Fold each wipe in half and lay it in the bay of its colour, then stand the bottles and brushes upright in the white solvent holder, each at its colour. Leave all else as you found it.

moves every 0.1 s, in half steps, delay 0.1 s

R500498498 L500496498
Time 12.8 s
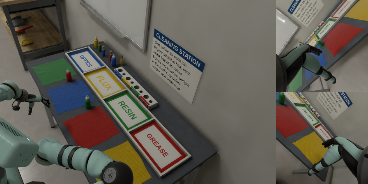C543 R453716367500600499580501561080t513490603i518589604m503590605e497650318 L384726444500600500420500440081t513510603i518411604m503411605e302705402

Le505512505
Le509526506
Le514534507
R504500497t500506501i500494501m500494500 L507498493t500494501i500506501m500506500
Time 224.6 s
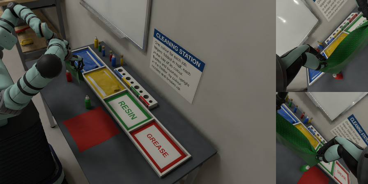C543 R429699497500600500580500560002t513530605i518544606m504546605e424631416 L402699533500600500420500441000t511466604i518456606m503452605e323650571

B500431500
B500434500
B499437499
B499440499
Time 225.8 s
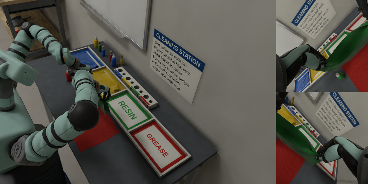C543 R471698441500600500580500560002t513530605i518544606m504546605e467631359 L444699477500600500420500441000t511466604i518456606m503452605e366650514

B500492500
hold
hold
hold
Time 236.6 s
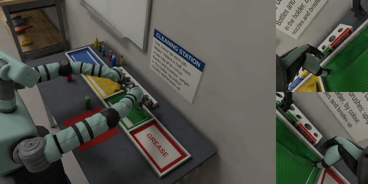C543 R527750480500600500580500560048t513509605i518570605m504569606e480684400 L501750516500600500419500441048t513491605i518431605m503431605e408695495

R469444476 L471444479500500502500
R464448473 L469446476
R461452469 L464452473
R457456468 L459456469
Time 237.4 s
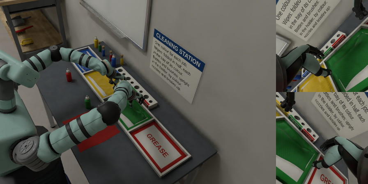C543 R511731468500600501580499560048t513509605i518570605m504569606e482659385 L485731504500600501420501441048t513491605i518430605m503431605e394680508

R454480462 L452480463e474476513
R456486466 L455486466e481476508
R462490471 L462490471
R469492476 L469492476
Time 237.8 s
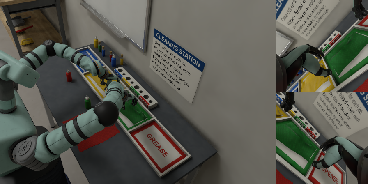C543 R501727460500600501580499560048t513509605i518570605m504569606e481652378 L475728497500600501420501441048t513491605i518430605m503431605e388674511

R476496482 L476494480
R481496487 L483496485
L489498494
hold
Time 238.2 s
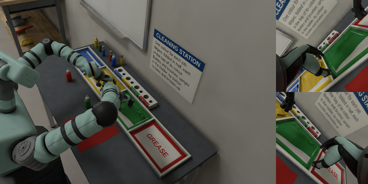C543 R496727457500600500580500560048t513509605i518570605m504569606e481649375 L471727493500600500420500441048t513491605i518430605m503431605e385672512

hold
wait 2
L500496498
L502496498
hold
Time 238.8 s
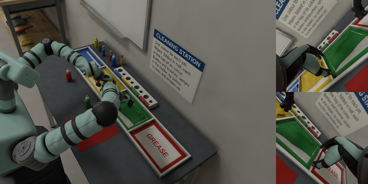C543 R496727457500600500580500560048t513509605i518570605m504569606e481649375 L471727493500600500420500441048t513491605i518430605m503431605e385672512

hold
hold
L503504504502500498500
L506510511
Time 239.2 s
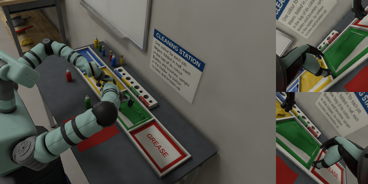C543 R496727457500600500580500560048t513509605i518570605m504569606e481649375 L471727493500600500420500441048t513491605i518430605m503431605e385672512

L509516515502500498500
L512520518503500495500
L514528522503500495500
L515534524503500495500
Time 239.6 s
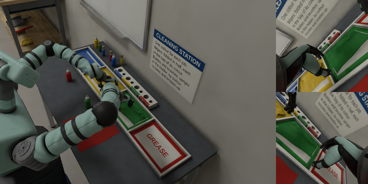C543 R496727457500600500580500560048t513509605i518570605m504569606e481649375 L474732497502600502420503441048t513491605i518430605m503431605e386675513

L515538524505500495500
L514540522505500493500
L514540520
L512542518503500495500
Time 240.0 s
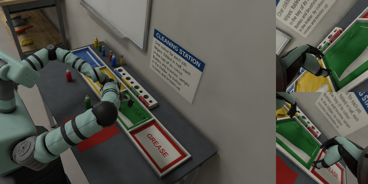C543 R496727457500600500580500560048t513509605i518570605m504569606e481649375 L478741503506600504420507441048t513491605i518430605m503431605e387682513

L509544515
L506544511502500498500
L504542507502500498500
L501538504
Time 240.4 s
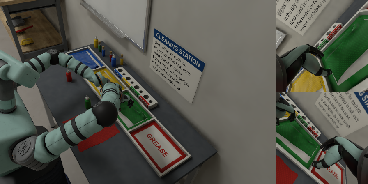C543 R496727457500600500580500560048t513509605i518570605m504569606e481649375 L480752506507600506420509441048t513491605i518430605m503431605e389689512

L500534500
L498530500
L498524498e507514495
L497520496e507510495
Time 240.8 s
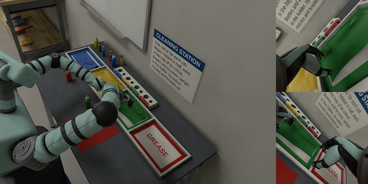C543 R496727457500600500580500560048t513509605i518570605m504569606e481649375 L481760507508600506420510441048t513491605i518430605m503431605e390695512

L500514498
L500510498
L498504498
hold
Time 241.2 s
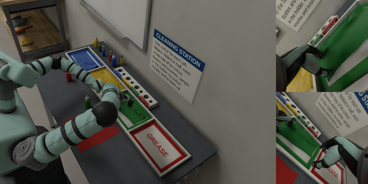C543 R496727457500600500580500560048t513509605i518570605m504569606e481649375 L481763507508600506420510441048t512491605i518430605m503431605e391696511

R498498498
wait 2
L500500502
L503500504
L505500503
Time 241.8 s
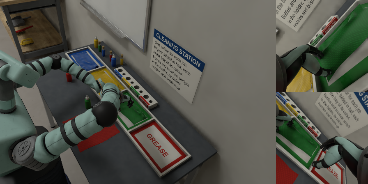C543 R496727457500600500580500560048t513509605i518570605m504569606e481649375 L481763507508600506420510441049t513492604i518430605m503431605e391696511

L505500505
L507500507t500498500
L507500507
L507500507
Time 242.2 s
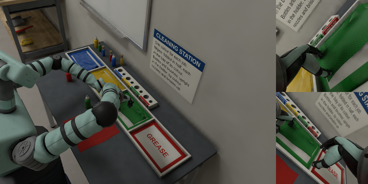C543 R496727457500600500580500560048t513509605i518570605m504569606e481649375 L482763508508600506420510441050t513493604i518430605m503431605e392697510

L509500506502500498500t500497500
L509500506
L507500507t501497500
L507500505
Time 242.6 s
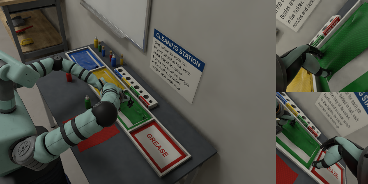C543 R496727457500600500580500560048t513509605i518570605m504569606e481649375 L485763509508600506420510441049t512492604i518430605m503431605e393697509

L505500505
L505500503
L502500502
hold
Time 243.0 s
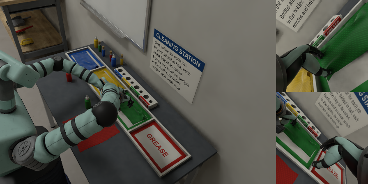C543 R496727457500600500580500560048t513509605i518570605m504569606e481649375 L486763511508599506420510441048t513491604i518430605m503431605e394698509

hold
R497498496t500497500i500503500m500503500 L498490500
R493498495t500492500i500508500m500509500 L498478500
R490498492t500487500i500513500m500514500 L500466498t500500501
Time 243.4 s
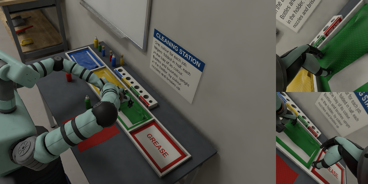C543 R496727456500600500580500560051t513507605i518572605m504571606e481649375 L486762511508599506420510441047t513490604i518430605m503431605e394697509

R488496490t500484498i500515499m500517499 L497458496t500501500
R484496489t500488498 L495450493
R483498487i500505499m500506500 L492446489498500502500e498466502
R483500487m500502500 L486446482
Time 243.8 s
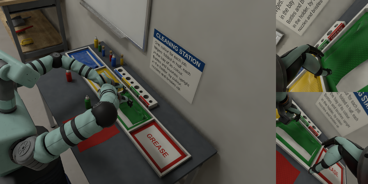C543 R493727455500600500580500560080t513491603i518588605m504589605e481648374 L486753510508599506420510441048t513491605i518430605m503431605e393693510

R483498487i500501500 L481444477498500502500
R481498485 L476446470497500505500
R481500485 L471450467497500505500
R481500485 L466456464497500505500
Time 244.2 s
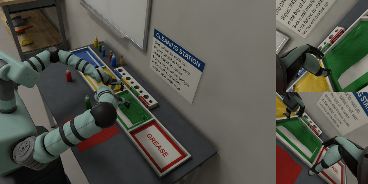C543 R490727452500600500580500560080t513489603i518588605m504590605e480647373 L482742505506600505420508441048t513491604i518430605m503431605e390684511

R481498485 L462462463497500505500
R481498485 L460468463497500505500
R481498487 L458470462497500505500
R481498487 L455474460
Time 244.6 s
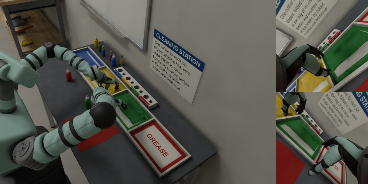C543 R486728449500600500580500559080t513489603i518588605m504590605e480646371 L473734497504600503420504441048t513491604i518430605m503431605e386678513

R481498485 L453478460499500504500e488472500
R481500485 L451480461497500505500
R483500487 L453482460
R484498489 L456488464
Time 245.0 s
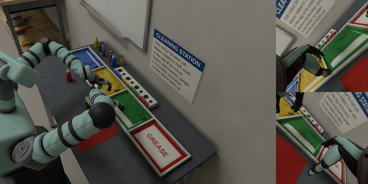C543 R482728446500600500580500560080t513489603i518588605m504590605e480645370 L463730488502600501420502441048t513491604i518430605m503431605e382672514

R485498489 L462492471498500502500
R488498490 L468494474
R490498492 L473496479
R491498494 L478498484498500502500
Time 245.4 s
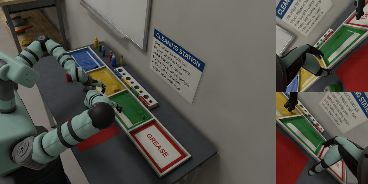C543 R479728444500600500580500560080t513489603i518588605m504590605e479644369 L456728482501600501419501441048t513491604i518430605m503431605e380669514

R493496495 L483498487
hold
R498498498
L498496498
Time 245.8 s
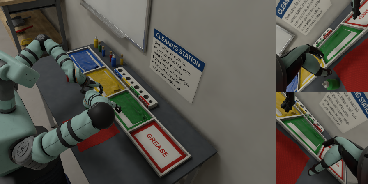C543 R478728444500600500580500560080t513489603i518588605m504590605e479644369 L453728480500600500420500441048t513491604i518430605m503431605e379668515

hold
hold
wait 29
R493502493t500507502i500497501m500497500 L493504493t500503500i500498500m500497500
R484510489i500495501m500495500 L484512489t500508500i500492500m500492500
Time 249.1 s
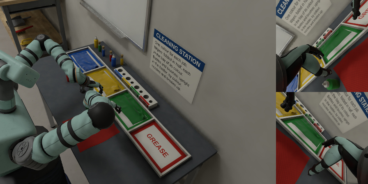C543 R478728444500600500580500560080t513490603i518588605m504590605e479644369 L453728480500600500419500441048t513491604i518430605m503430605e379667515

R476518484t500506501i500495500m500495500 L476518484t500512500i500488500m500488500
R472524483i500498500m500495500 L471524479
R470532482i500501499 L469530478
R467538480i500503498 L469536478
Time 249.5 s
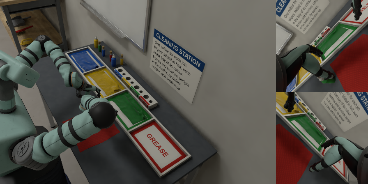C543 R473734440500600500580500560072t513497605i518580607m504583605e480645371 L448734476500600500419500441071t513502604i518419605m503419605e379669515

R469540480i500503498 L471540477
R472542481i500503498 L471542479
R476544482t500503500i500506498m500499500 L474544481
R478546484t500509501i500503499m500497500 L478546482
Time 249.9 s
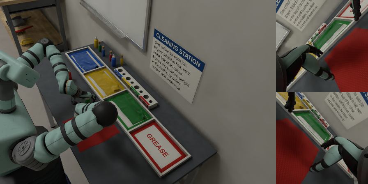C543 R467743436500600500580500560071t513497604i518579607m504582605e481649376 L441743472500600500419500441073t513503604i518418605m503418605e381674515

R481546485t500499500i500503498m499500500 L480546484
R483544487i500503498m500501500 L483544487
R486540491 L486540491
R490538492i500504498 L488538492
